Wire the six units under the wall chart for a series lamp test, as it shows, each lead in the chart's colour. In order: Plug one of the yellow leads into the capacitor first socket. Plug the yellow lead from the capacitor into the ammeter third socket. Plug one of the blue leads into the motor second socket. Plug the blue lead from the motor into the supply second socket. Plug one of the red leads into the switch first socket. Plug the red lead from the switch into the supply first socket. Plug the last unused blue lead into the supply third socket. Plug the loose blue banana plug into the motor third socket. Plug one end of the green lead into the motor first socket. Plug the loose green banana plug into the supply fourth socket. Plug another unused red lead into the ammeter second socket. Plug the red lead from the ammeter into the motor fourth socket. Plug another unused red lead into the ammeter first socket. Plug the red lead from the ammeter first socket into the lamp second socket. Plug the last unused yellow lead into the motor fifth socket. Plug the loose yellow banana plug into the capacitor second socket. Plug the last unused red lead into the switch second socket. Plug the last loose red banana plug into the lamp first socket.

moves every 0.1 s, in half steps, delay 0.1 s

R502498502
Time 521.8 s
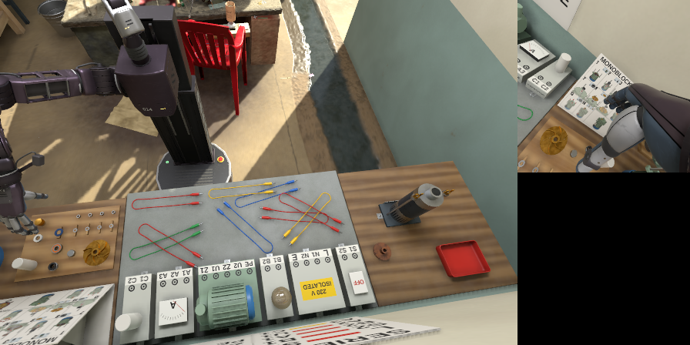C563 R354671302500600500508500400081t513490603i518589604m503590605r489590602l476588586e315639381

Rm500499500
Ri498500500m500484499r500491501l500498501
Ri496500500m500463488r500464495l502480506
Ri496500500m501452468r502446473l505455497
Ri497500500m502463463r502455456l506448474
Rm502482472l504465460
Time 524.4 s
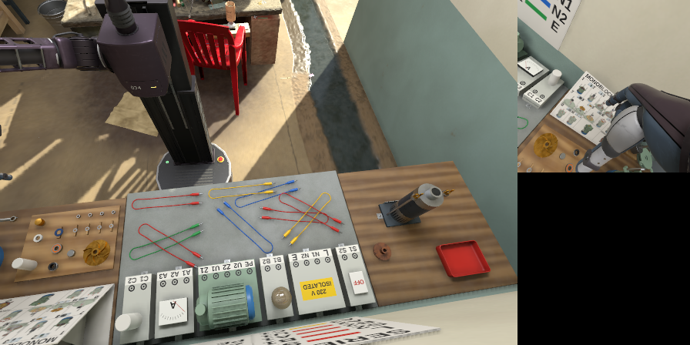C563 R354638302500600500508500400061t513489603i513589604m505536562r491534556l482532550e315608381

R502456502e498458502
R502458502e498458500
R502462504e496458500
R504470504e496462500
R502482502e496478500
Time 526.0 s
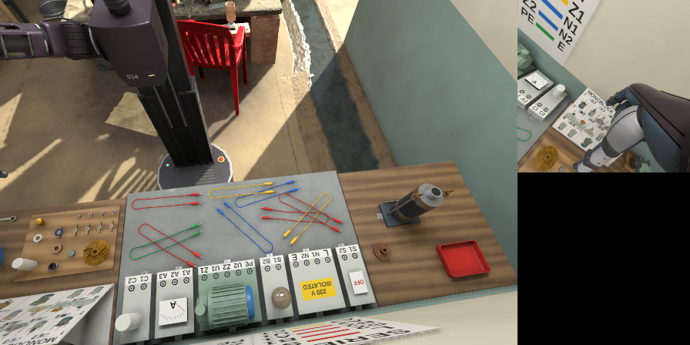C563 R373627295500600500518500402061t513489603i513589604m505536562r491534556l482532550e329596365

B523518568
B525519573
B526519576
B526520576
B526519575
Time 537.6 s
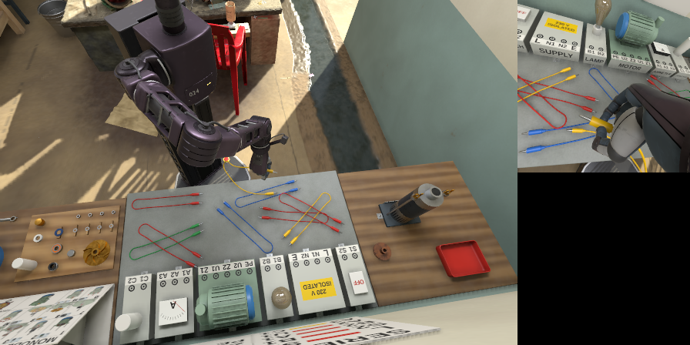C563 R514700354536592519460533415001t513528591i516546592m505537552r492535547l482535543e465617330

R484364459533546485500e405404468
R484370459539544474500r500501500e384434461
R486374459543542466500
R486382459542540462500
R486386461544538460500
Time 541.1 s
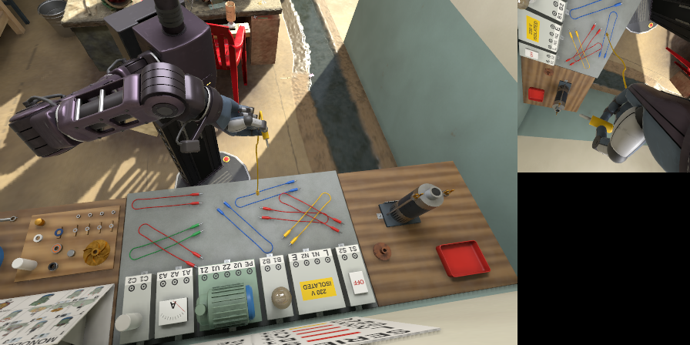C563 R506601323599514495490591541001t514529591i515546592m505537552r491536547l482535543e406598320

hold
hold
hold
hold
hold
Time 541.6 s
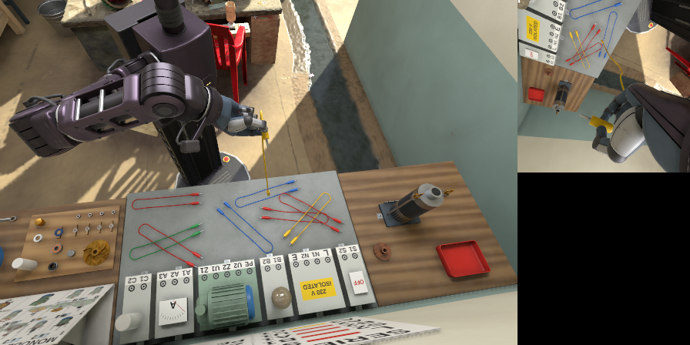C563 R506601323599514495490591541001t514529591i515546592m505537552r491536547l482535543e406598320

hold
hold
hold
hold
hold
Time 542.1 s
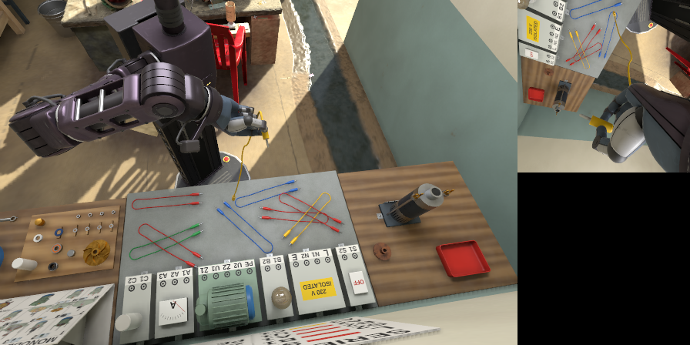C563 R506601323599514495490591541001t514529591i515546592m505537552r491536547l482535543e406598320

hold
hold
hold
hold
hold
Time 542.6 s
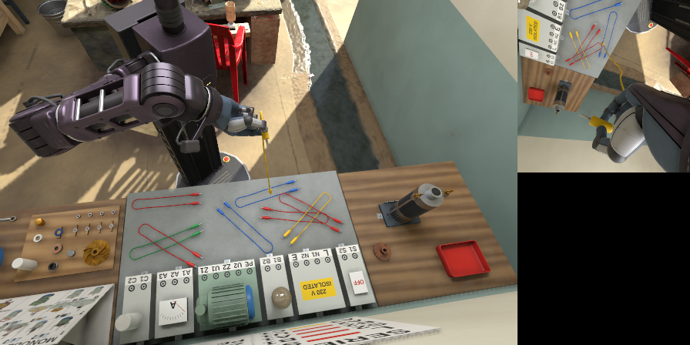C563 R506601323599514495490591541001t514529591i515546592m505537552r491536547l482535543e406598320

hold
hold
hold
hold
hold
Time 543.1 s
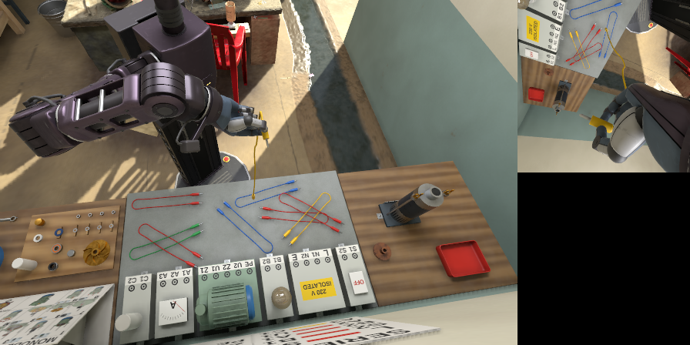C563 R506601323599514495490591541001t514529591i515546592m505537552r491536547l482535543e406598320

hold
hold
hold
hold
hold
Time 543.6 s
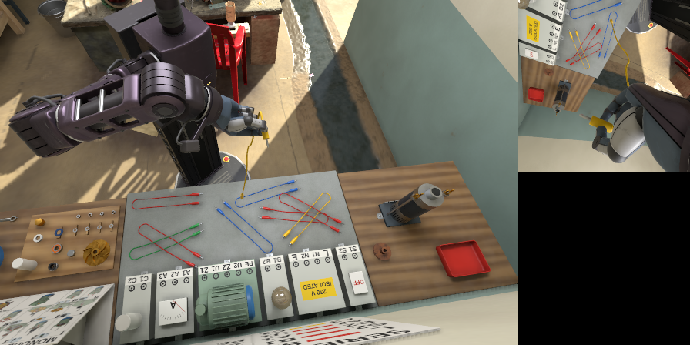C563 R506601323599514495490591541001t514529591i515546592m505537552r491536547l482535543e406598320

R496506496508498500500
R491514488516494499500
R483526477532488497500
R476538465546486494500
R470548453558488487500t506524482i506477481r500500499
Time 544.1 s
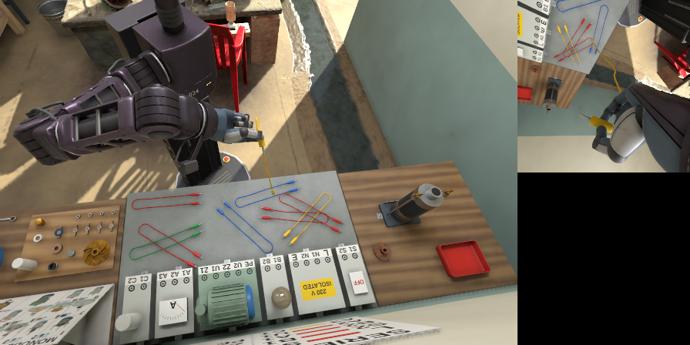C563 R503606319599512504488580558001t514529591i515546592m505537552r491536547l482535543e404606317

R466554449563490483500t505520487i505481486m500501499r500501498l500501499
R464558448563494479500t504516491i503484490
R460562446563500477500t503515491i503486491r500500499
R454568446557504481500l500499500
R446576446551506486500
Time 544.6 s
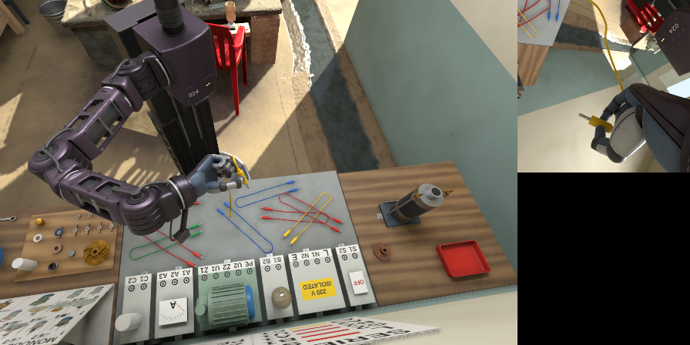C563 R492621304599490508496539592002t515528591i516546593m505538551r492537546l481536542e396626315

R436582451542512490500t503517490i503484489m500500501r500500501l500499501
R428588457532520493500t502515492i503486491
R420590465524528495500t503518490i504483488l501500501
R419592470520538497500t502520488i504480485
R419590472514546499500t503523485i505478482
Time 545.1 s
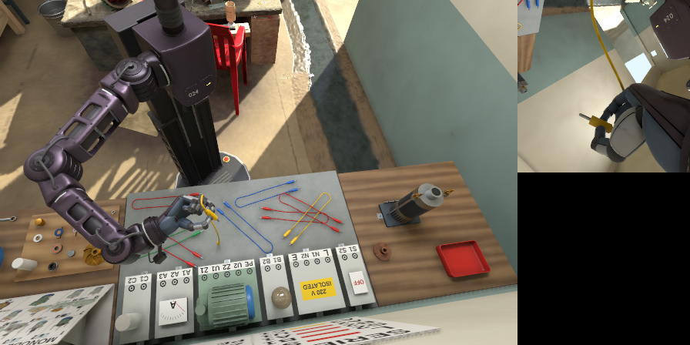C563 R473644291597484484518511598002t515528591i515546593m505538552r492537547l482535543e379636321

R421592471508552502500t504525483i506477479
R423592471504558504500t505527480i507475476
R423592469500560506500t505528479i507475475
R423592469498560508500i507475476
R425594469496562508500
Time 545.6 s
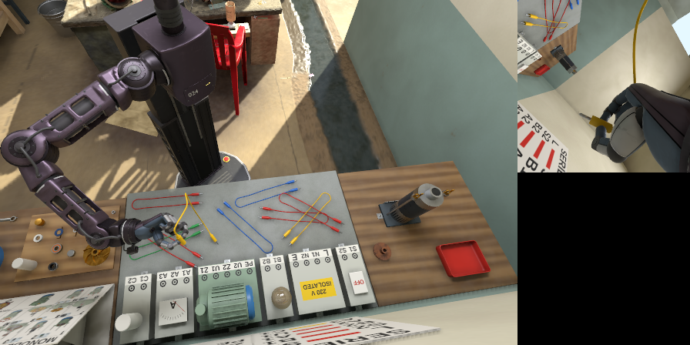C563 R452668282577488438563508577001t514528591i516546592m505538552r492537547l482535543e364635332

R425594469498560506500
R425594469502556504500
R426596467508552502500
R428594465514548497500
R428592465522546493500
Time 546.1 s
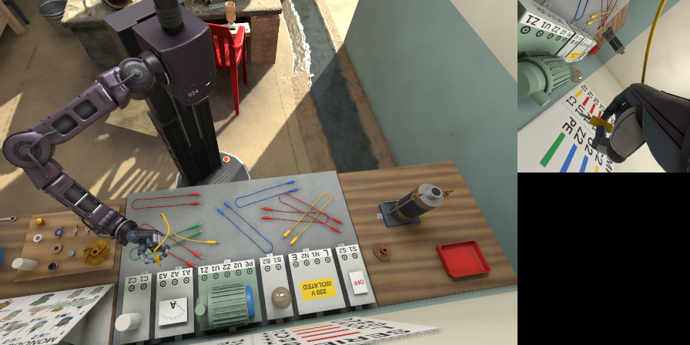C563 R431693272540494409592508539001t514528591i515546592m505538552r492537547l482535543e365638332

R428594465528544489500
R432594463536544488500e535536476
R438592463542542490500e535530478
R450586462540540496500
R460578466536536502500
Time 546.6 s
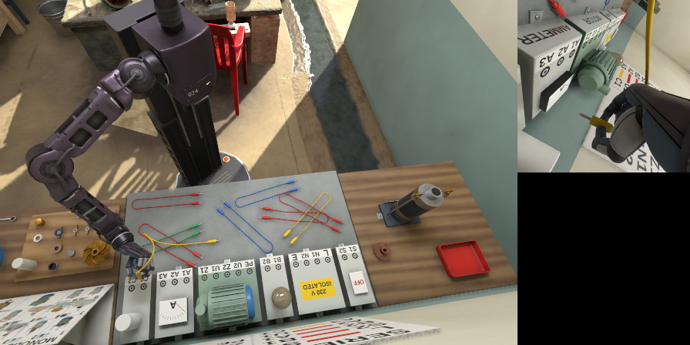C563 R413716263507519402600495507001t514528591i515546592m505538552r492537547l482535543e371645328

R477558473526528507500
R489536482516520507500
R498516492508510504500
R502502498504504500500t505526480i507475477
Rt504523485i506478482r500500499l500500499
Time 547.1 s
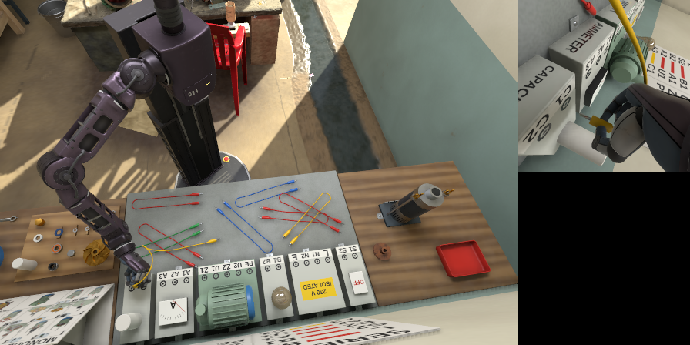C563 R407728258488536407599500488001t514528591i515546592m505538552r492537547l482535543e376650326

Rt503519489i504481487m500500499l500501499
Rt502515492i503484490
hold
Rm500500501l500499501
R504498498
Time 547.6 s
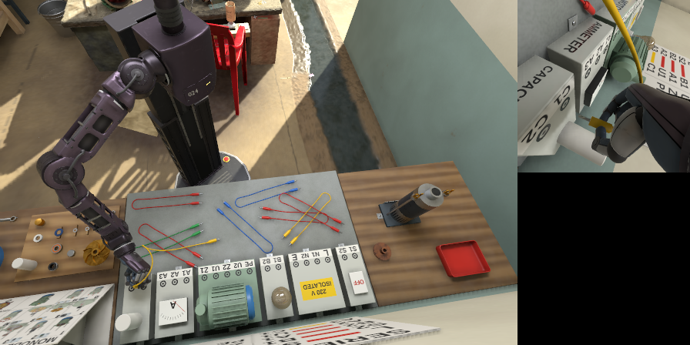C563 R407728258488536407599500487002t514527591i516545593m505538551r492537546l481536542e376650326

hold
R502498500
hold
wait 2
R502502504500502498500
R502508504498502494500
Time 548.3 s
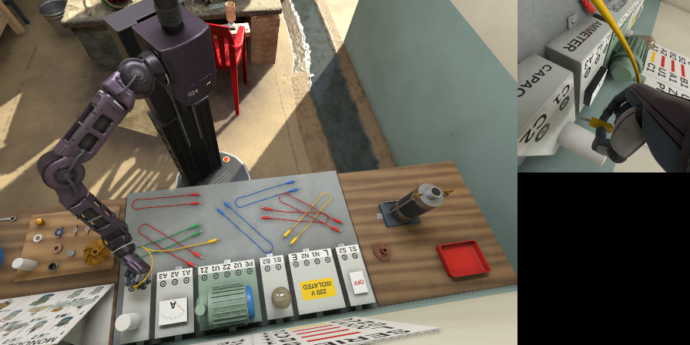C563 R408728258488536407599499487002t513527591i516545593m505538552r492537546l481535543e376650326

R502518504497504488500
R502522506497506484500
R504520506497506486500
R504514506498504490500
R502508504
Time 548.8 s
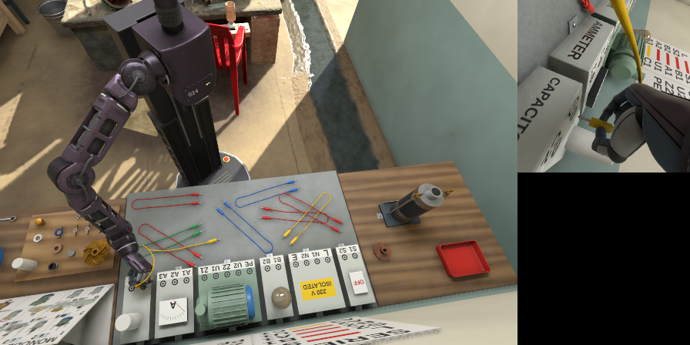C563 R408733259489535407598488483002t513527591i516545593m505538552r492537546l481535543e380656325

R500508502
R500506500
R502506500
hold
hold
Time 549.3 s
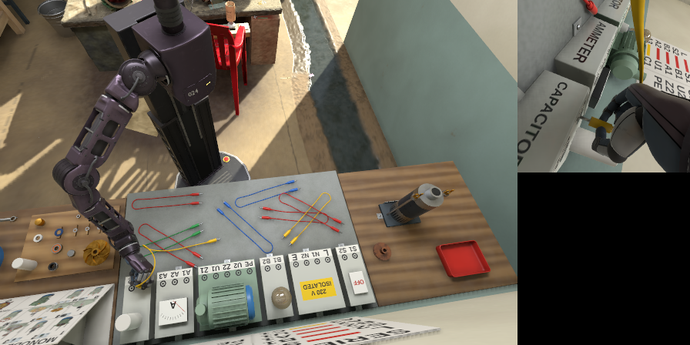C563 R408735259489535407598488483002t513527591i516545593m505538552r492537546l481535543e381658325

hold
hold
R502502504
R502506504
R500512504504500500500
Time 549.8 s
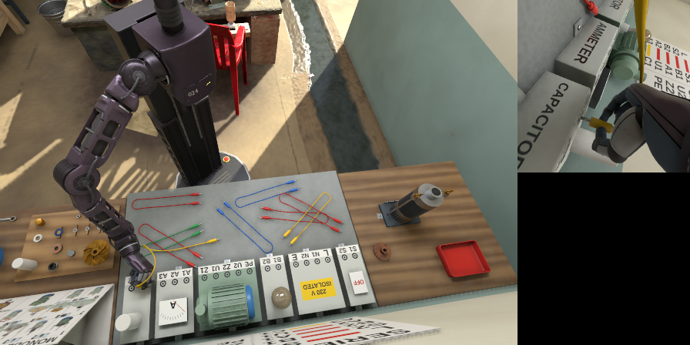C563 R408735259488535407598488483002t513527591i516545593m505538552r492537546l481535543e381658325

R498518504508500500500t504517490i503483488r500500501
R496522504510500500500t505520488i504481485
R494524502510500500500t505523486i505479483
R494526504510500500500t506525484i506477480
R494526504508500500500t507526482i507475478
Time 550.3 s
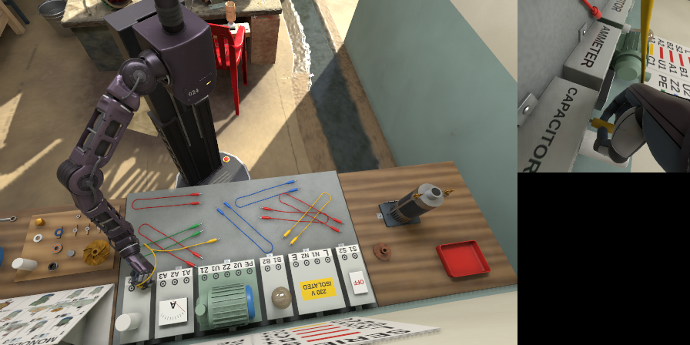C563 R408738259489540409598487482001t511528591i515546593m505538552r492536547l481535543e382660325

R494520502t508528479i507474474
R494518504504500502500
hold
Rt509525481
R498514504
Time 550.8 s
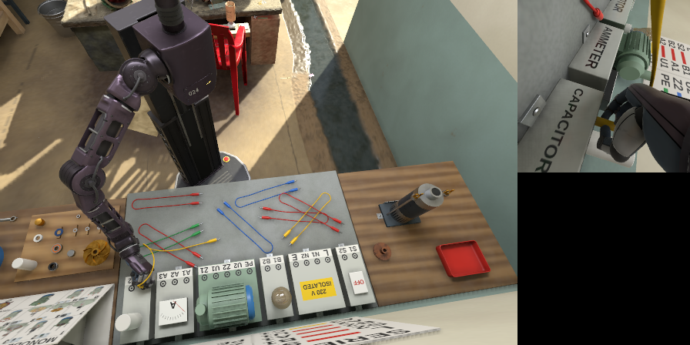C563 R407740259489542410597487482000t509532589i515549593m505538552r492536547l481535543e383661325

R500510504t509521485i507473479m500499501
R500500504500500502500t506508494i503487491m500499504r500499501l501500501
R502498504498500500500t505492501i500506498m500498507r500499504l501499504
Rt504487500i499513499m500500506r500498505l501498507
R500500508t503484501i498516499
R502496510t501488501m500500504l500499503
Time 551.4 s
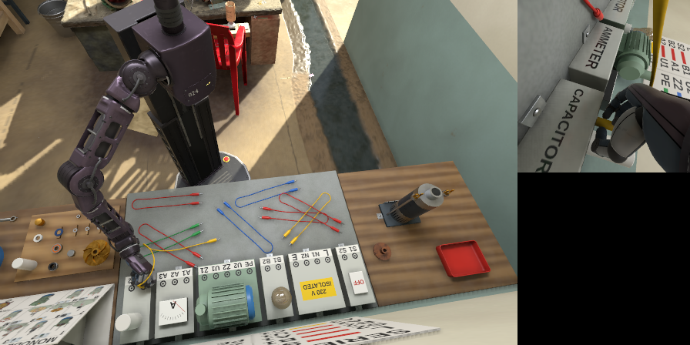C563 R407740259489542410597487482015t514521590i514559591m505537559r492534552l482533549e382660326

R503494516500500500500t500495500i499504500r500500502l500500501e498490496
R505494522502500500500i500499500l500500501
R505490526508496496500i500498501
R505486530519494487500r500500502
R507482530533490479500t500501500
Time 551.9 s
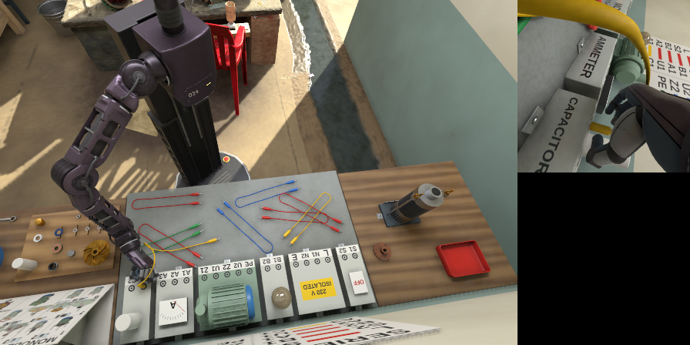C563 R408738264491546412597485483022t514516590i514563591m505537562r492534553l482533550e380657325

R511478528545486472500
R517478529555484470500
R521480529561486469500
R527482529565488473500r500499501
R535484530569490479500
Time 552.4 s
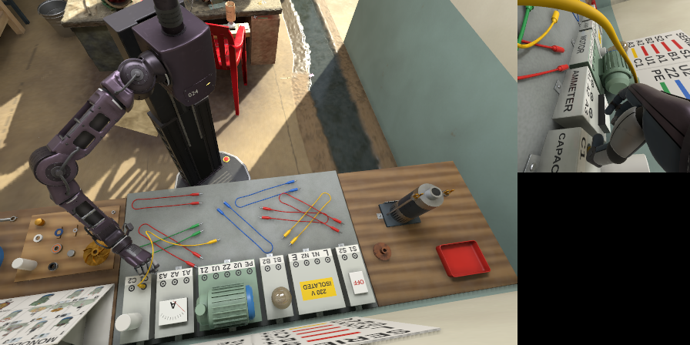C563 R413734273518582446593468482021t514517590i514563592m505537562r492534555l482533550e372646327

R546488534571494487500
R556494538572500493500
R566500541570506501500e525494483
R576506545568514507500e533498479
R586514548563524515500e547500470
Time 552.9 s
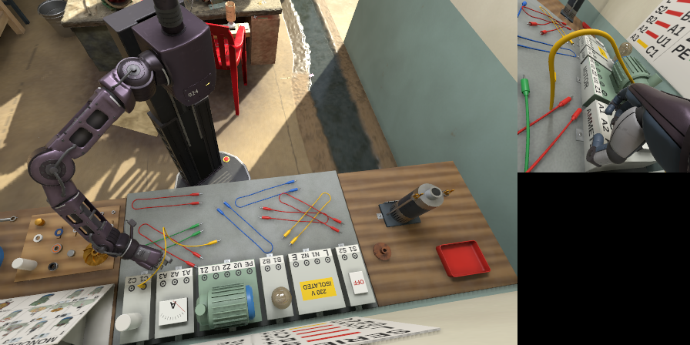C563 R426734283522597497591478465020t514517590i514563592m505537562r492533556l482533550e374643325

R592520548555534520500e562492463
R592524546543544520500e570492463
R586528544529556517500
R572534543517562511500
R554534536506562504500e502558510
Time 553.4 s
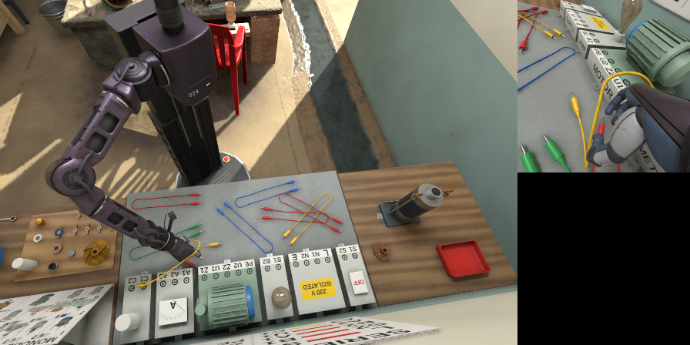C563 R448740296515595529572510431020t514517590i514563592m505537562r492533556l482533550e389642317

R535532526496560496500e485570523
R523526517489558488500e483568527
R515522511487550485500
R510516508489536484500
R506510506492522490500
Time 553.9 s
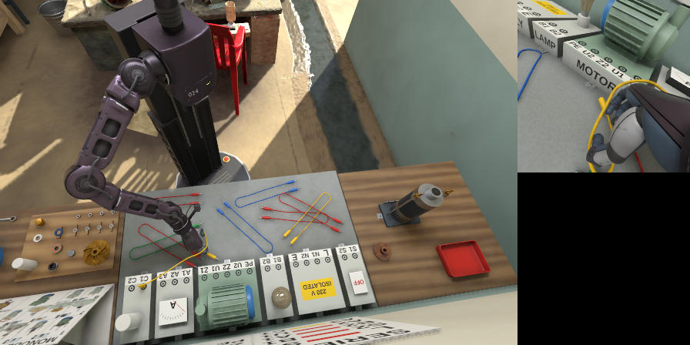C563 R456748301534593512529502404020t514517590i514563592m505537562r492533556l482533550e387659323

hold
R500500502498502498500
hold
hold
hold
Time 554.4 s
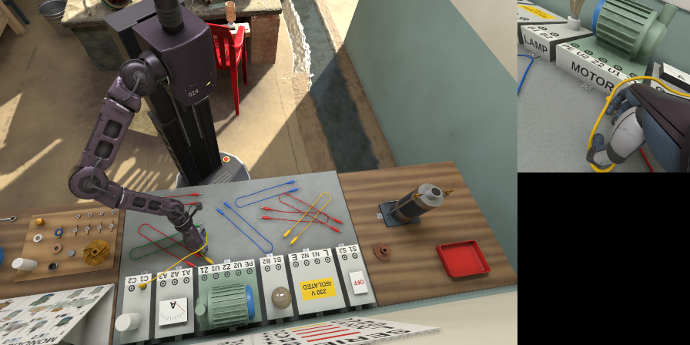C563 R457748301536593509525500403020t514517590i514563592m505537562r492533556l482533550e387661323

hold
hold
R500502502
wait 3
R500488502t500509501i501490500
R500474504t501512501i502488500
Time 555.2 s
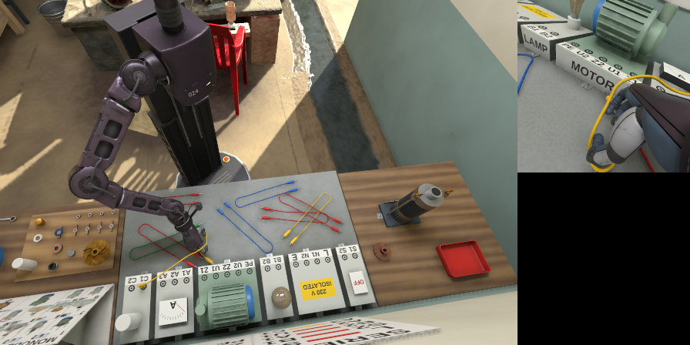C563 R456748301536593509525500403020t514517590i514562592m505537562r492533556l482533550e387661323

R500452510t501511500i502488500
R499430522i501494500
R498412536t499496498i500497498r500500499
R496402546t501505495i502489493m500500498r500500498l500500498
R494402552t500498500i499500500m499500500r500501500l501500500
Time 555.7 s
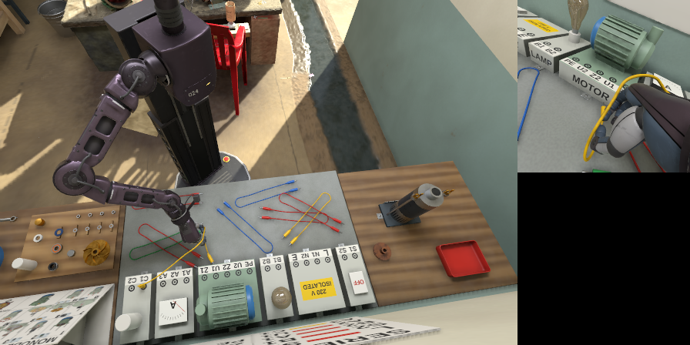C563 R456732306536593509525499403004t514527590i515549591m505537562r492533556l482533550e379651324

R494410550t500500501i499502502
R498434538t500499503m500500501r500500501l500500501
R501456524t500504499i501495498
R501480512t501514493i503485491m500500497r500500497l500500498
Rt500501500i500501500m500500501r499500500l501500500
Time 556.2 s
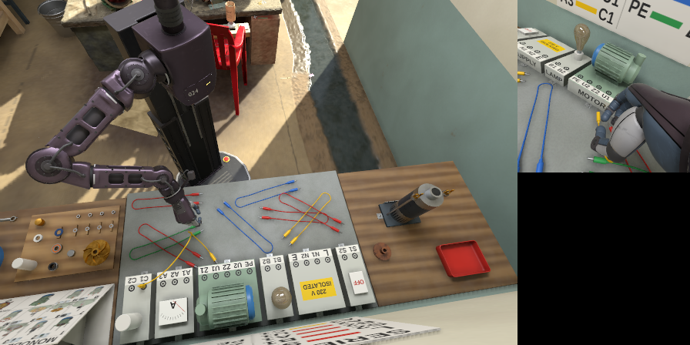C563 R454714316536593509525499403000t515529590i516546590m505537562r492534556l482533550e373644326

Rm500500501l501500500
Rr500500501l500500501
hold
hold
B501501500
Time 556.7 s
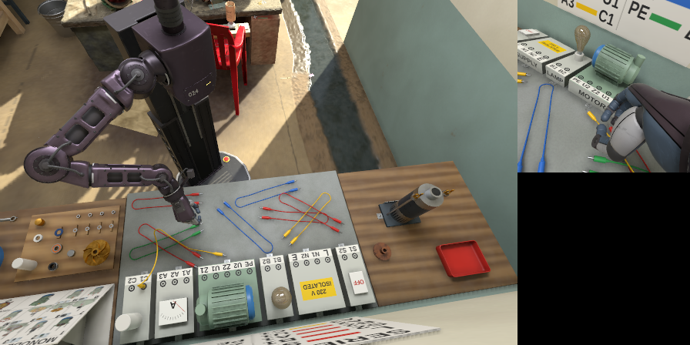C563 R454714316536593509525500403001t515529590i515549591m505537563r492534555l482533550e373644326

B506508500
B514520500
B523533500
B529541500
B531543499
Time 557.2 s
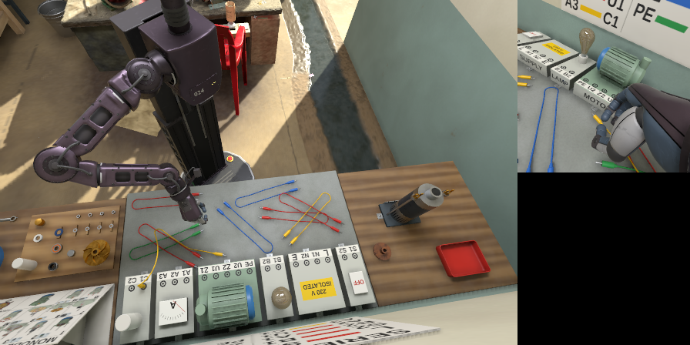C563 R466714318537593509525499403001t515529590i515549591m505537563r492534555l482533550e388644328

B529539499
B522531500
B513518500
hold
hold
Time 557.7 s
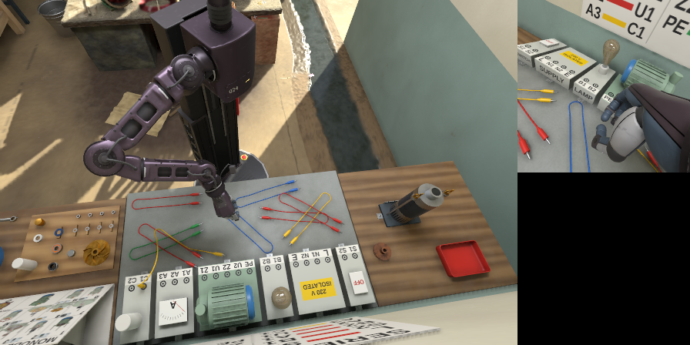C563 R487714320536593509525500403001t515529590i515549591m505537563r492534555l482533550e404644331

hold
hold
hold
hold
hold
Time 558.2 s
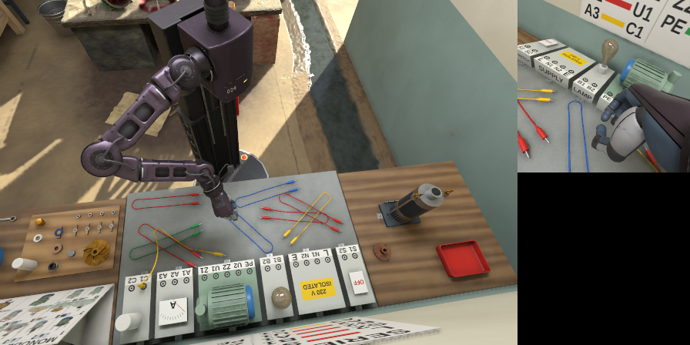C563 R486714320536593509525500403001t515529590i515549591m505537563r492534555l482533550e404644331

hold
R500500502496494506500
R504500502495488516500
R506500500489476529500
R506500498486466541500
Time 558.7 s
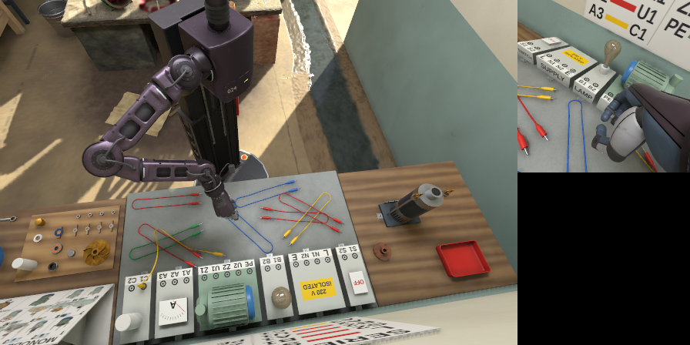C563 R486714320529595508531499405001t515529590i515549591m505537563r492534555l482533550e406644330

R504504498482458549500
R504506496482454553500
R502510494484450555500
R500512492486448555500
R498514492488448555500
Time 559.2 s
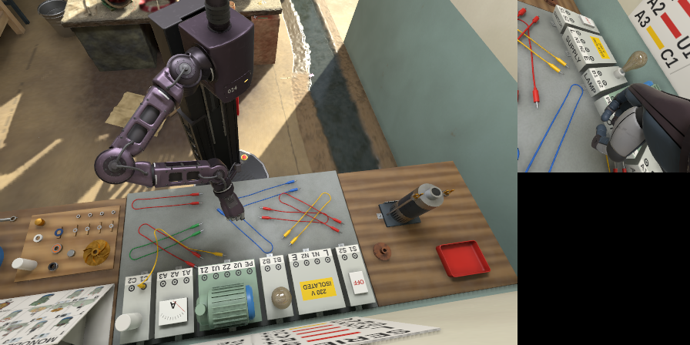C563 R485716318484599496565508424001t515529590i515549591m505537563r492534555l482533550e415647325

R498514490490448552500
R495516488494446552500e545500482
R493520486496444552500e545500484
R491522484498444552500e543502486
R489522484500444552500e543498486
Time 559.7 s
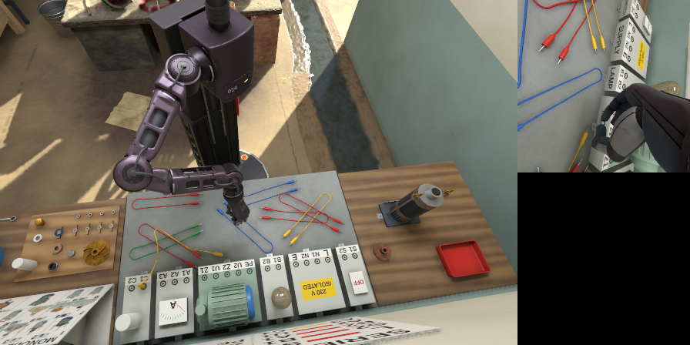C563 R482720314448581473583539460001t515529590i515549591m505537563r492534555l482533550e427648321

R489522484504444550500e547490486
R487524485506444550500e546492488
R485526483508444550500e542496490
R485526483510444548500
R485524481512442548500
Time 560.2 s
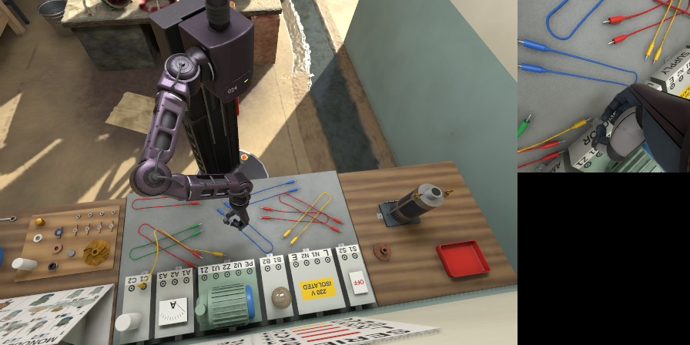C563 R478726308437556446566575501001t515529590i515549591m505537563r492534555l482533550e438647318

R483524481516442547500
R483526481518442547500
R483526481520444545500
R481526479522444545500
R481524479524444543500
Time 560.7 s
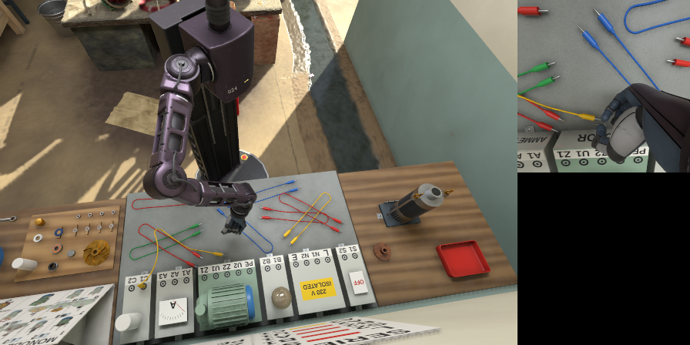C563 R475732302449543425525590535001t515529590i515549591m505537563r492534555l482533550e445648318

R481522479526444543500
R483522479528446543500
R485522479530446543500
R485522479532446541500
R485520481536446540500
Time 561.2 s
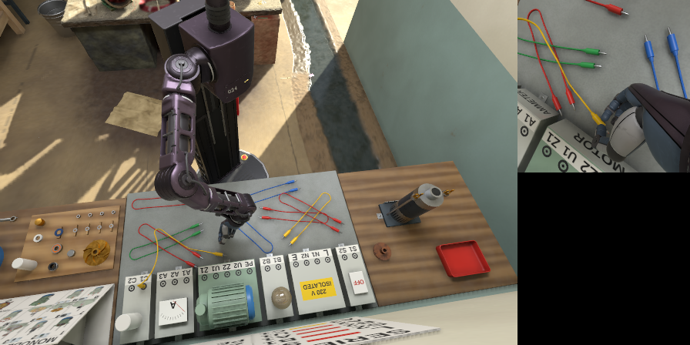C563 R471738296472546416469578554001t515529590i515549591m505537563r492534555l482533550e452650318

R485518481538446540500
R489518480540448538500
R489518480540450538500
R493516482542450536500
R493514484544450536500
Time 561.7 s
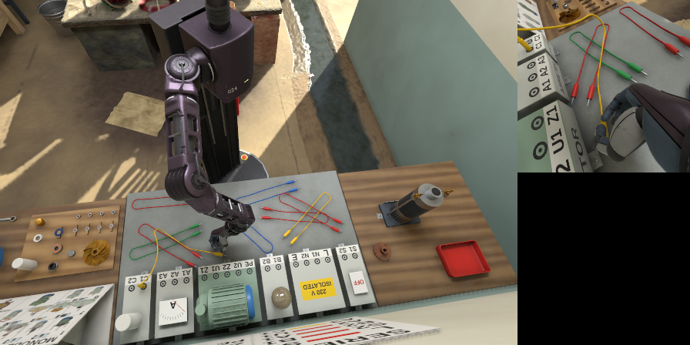C563 R467745290490569428419536546001t515529590i515549591m505537563r492534555l482533550e458653319

R495512486543454532500
R497510488539460528500
R500506492529470521500
R500504496519480513500
R502502500510490508500
